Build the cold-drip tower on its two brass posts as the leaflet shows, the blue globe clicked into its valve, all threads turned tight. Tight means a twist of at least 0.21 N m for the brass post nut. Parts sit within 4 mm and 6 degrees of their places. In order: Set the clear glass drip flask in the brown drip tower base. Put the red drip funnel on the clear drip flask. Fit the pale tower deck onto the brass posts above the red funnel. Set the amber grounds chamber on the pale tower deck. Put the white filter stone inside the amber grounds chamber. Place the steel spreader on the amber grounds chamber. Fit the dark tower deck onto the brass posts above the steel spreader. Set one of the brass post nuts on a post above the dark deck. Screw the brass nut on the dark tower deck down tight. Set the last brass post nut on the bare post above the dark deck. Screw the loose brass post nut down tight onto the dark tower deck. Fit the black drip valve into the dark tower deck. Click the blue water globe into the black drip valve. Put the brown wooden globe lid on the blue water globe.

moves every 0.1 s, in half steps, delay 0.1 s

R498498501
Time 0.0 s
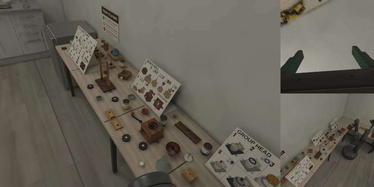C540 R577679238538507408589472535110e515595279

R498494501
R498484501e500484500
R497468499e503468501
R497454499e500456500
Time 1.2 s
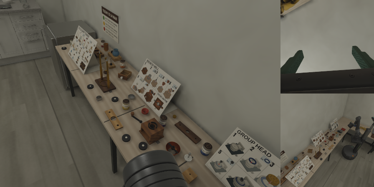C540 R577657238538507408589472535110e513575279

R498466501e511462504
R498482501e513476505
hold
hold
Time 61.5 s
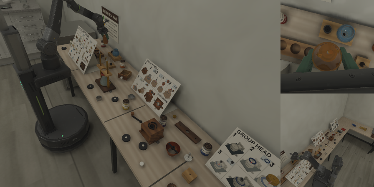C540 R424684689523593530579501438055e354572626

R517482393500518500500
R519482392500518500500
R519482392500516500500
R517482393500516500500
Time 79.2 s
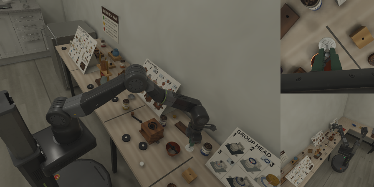C540 R588707397508600500500500400012e501607410

R439428552500482482500
R432440559500482482500
R427454566501482483500
R423464570501482486500
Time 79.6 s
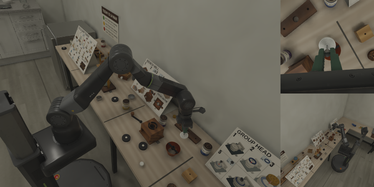C540 R576692408522598501512498401012e484587414

R420472569501482489500
R418478571502482493500
R416482571500482497500
R416484571500482500500
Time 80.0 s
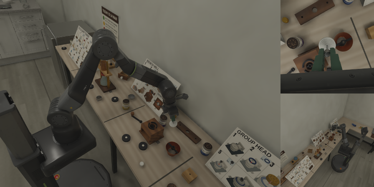C540 R560686423530595505526497403012e468575419

R414484572500482500500
R414486572500482500500
R414488572501482499500
R416488571503482500500
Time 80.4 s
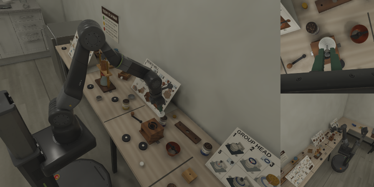C540 R542683438530595508538496408012e454568423

R416486571501482501500
R414486572501482501500
R414488572501482501500
R416488571503482503500
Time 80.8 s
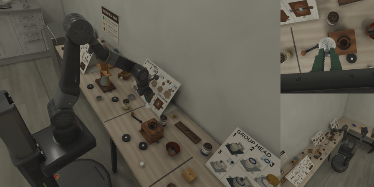C540 R524680453528595513550497413012e441564425

R417486572503482503500
R416486571504480502500
R414486572504480502500
R414484572503482503500
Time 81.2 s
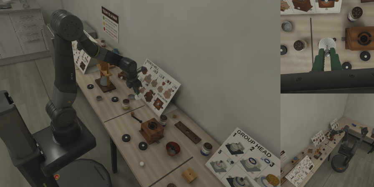C540 R509678467526595517560498420012e431561424

R417484572503482503500
R417484572503480503500
R416486571503480503500
R417484572503482503500
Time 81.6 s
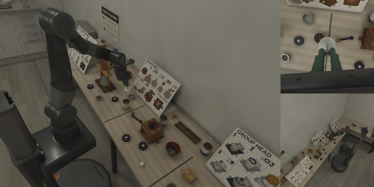C540 R488675484521595522572500430012e423560424

R417482572501482504500
R417482572501480504500
R416484571498480504500
R414484569494482505500
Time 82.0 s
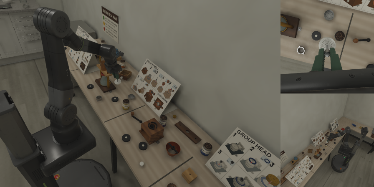C540 R470672499516595526581502441012e419559425

R414484569491482508500
R416482568487482509500
R416482568484482509500
R416482568481480509500
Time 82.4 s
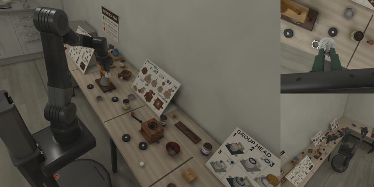C540 R452668514509598520588502452012e416561431

R417484566481480506500
R422484560483482505500
R429484553484486503500
R444488542487488504500
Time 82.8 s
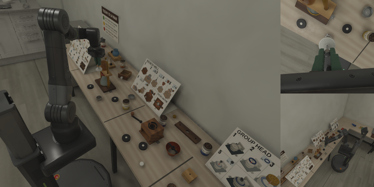C540 R434665528502600507593500464012e413564443

R462492529491492502500
R481494515496494501500
R493494504499498501500
R499498499
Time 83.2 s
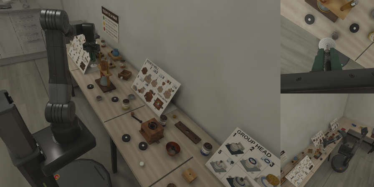C540 R425663535501600500596499471012e410567451

hold
hold
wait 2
R503498495
hold
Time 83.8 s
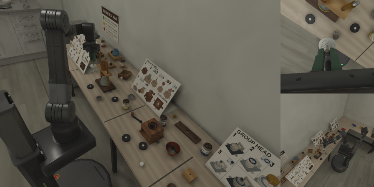C540 R425663535500600500596500471012e410568452

hold
hold
R505500509
R510502523
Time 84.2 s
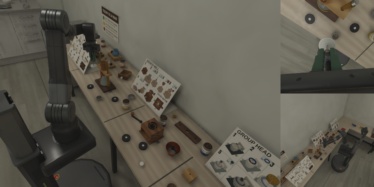C540 R425663535500600500596500471012e410567451

R518506541
R523506552
R527508559
R526508562
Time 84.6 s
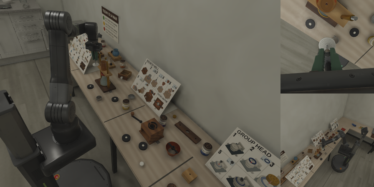C540 R429664543500600500596500471012e411571459

R525508564
R525508564
R524508559501498501500
R523508555
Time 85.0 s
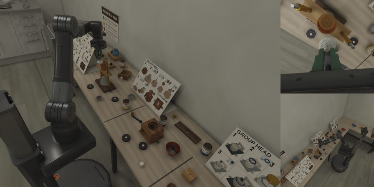C540 R433666556500600499596500471012e414580471

R518504541
R511502525
R505498512
hold
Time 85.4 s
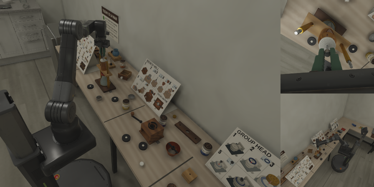C540 R438668567499600500596500472012e416587480

hold
hold
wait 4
R497506497
R497518497499500499500
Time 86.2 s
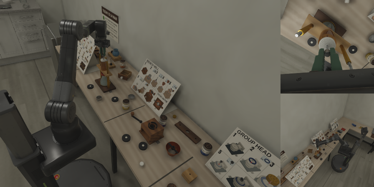C540 R438668568500600500596500472012e416587480

R499522499
R500520497
R502512496
hold
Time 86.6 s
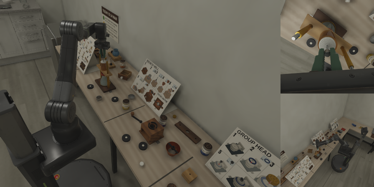C540 R438673568500600499596500472012e416589482

hold
hold
R499512499
R499526499
R500542497
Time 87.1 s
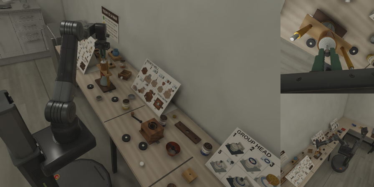C540 R438674568500600499596500472012e416589482

R500548497
R499544496
R499532496
R500522497
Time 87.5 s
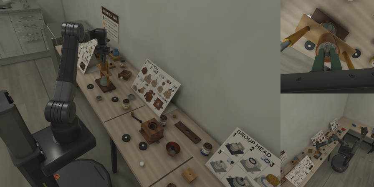C540 R438684568500600499596500472012e416592485

R500516497
R500508497
hold
hold
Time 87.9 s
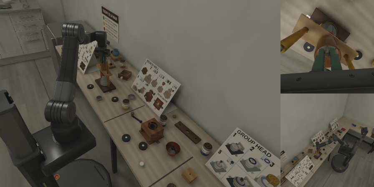C540 R438688568500600499596500472012e416593486

R500500497500500500510
R500500497500500500507
hold
hold
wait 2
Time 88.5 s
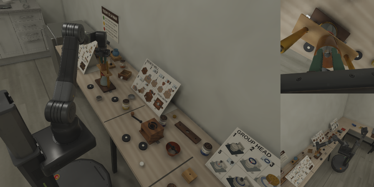C540 R438688568500600499596500472019e416593486

R500490497
R500476497
R498462489
R493456471
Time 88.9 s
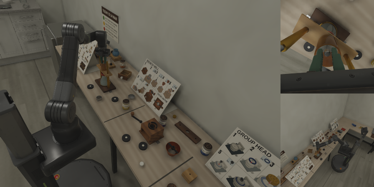C540 R438687568500600499596500472019e416592485

R484464447
R476476422
R471484405
R470486398
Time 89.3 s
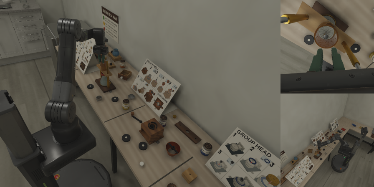C540 R435679558500600499596500472019e414583476

R473488401
R476490411
R481492431
R486494451
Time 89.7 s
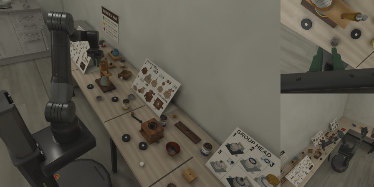C540 R430677540500600500596500472019e412572460

R492496470
hold
hold
hold
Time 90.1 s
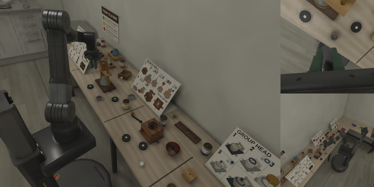C540 R427676531500600500596500472019e411569454

hold
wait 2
R501500499
hold
hold
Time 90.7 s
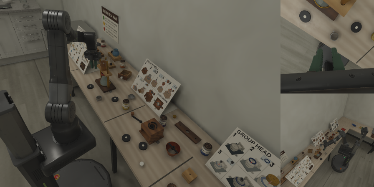C540 R427677531500600499596500472019e411569454

R502498496
R504500496503500500540
R516506497507502499540
R530514497511504498540
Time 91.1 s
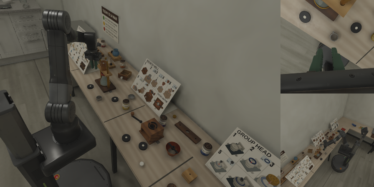C540 R427677531500600500596500472019e411569454

R553526496520508495540
R571536495526510493530
R588542493529512490500
R595546495529512490500
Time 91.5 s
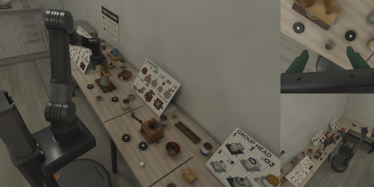C540 R438682531504599513594501467085e414568453

R600550491522512491500
R600552488512514492500
R598552487503514495500
R597552485499514499500
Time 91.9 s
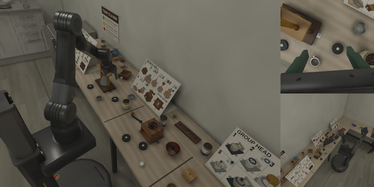C540 R458693529512596527591501458086e422571456

R597556485500514500500
R594560485501514499500
R588564488503512497500
R581570489506510495500
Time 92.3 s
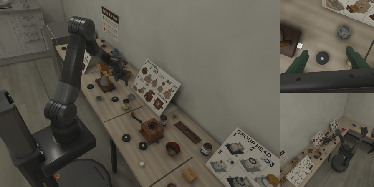C540 R479705527515596526586501449086e434578465

R570570491506508495500
R556564490504506496500
R540546494
R526530496
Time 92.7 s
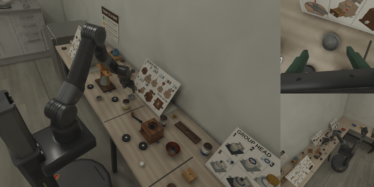C540 R494720525519594528583500444086e446588473

R512514495501500499500
hold
hold
hold
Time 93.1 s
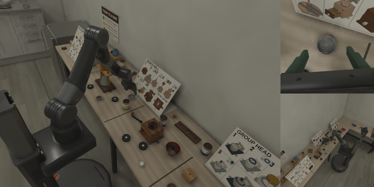C540 R498725524519594528583500444086e449592475

hold
hold
R497498500
hold
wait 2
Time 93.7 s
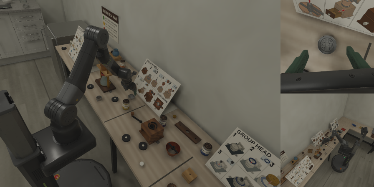C540 R498725525519594528583500444086e449592475

R501510501
R504522507
R505538512
R506548513
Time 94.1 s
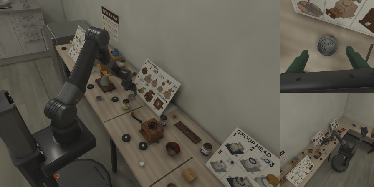C540 R498727526519594528583500444086e450594476

R505550509
R503544503
R501534501
R500526500
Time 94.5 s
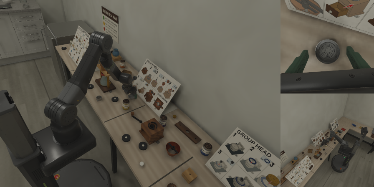C540 R499738528519594528583500444086e453602482

R500514500
hold
hold
hold
R500498497500502500460
